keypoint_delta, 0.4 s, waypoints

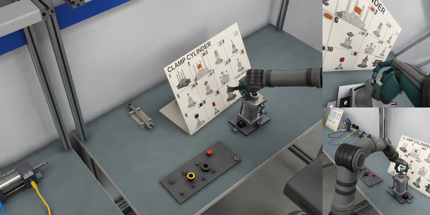R 288 1080 1075, 0 100 0, 13 0 99, 0, tips 7 29 91, 22 46 92, 6 37 61. Base. Camera 1220, -2 72 69, 100 3 0

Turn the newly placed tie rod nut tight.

R500501500500500500500500500t507503498i496496498m500500500 B500501500
